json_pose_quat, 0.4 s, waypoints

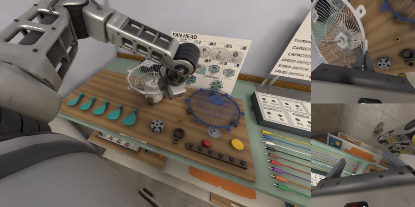R 206 -365 258, 0 0 -100, -76 65 0, 110. L 437 205 153, 27 37 -89, -51 -73 -46, 6. Base. Head 32 47. Camera 108 42 477, 58 36 -73, 53 -85 0
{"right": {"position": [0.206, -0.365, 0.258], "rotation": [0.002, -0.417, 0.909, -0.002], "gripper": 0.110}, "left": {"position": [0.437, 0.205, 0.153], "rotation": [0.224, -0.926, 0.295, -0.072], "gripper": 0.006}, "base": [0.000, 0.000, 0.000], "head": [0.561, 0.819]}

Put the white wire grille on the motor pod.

{"left": {"position": [0.438, 0.206, 0.149], "rotation": [0.227, -0.926, 0.294, -0.074], "gripper": 0.000}}
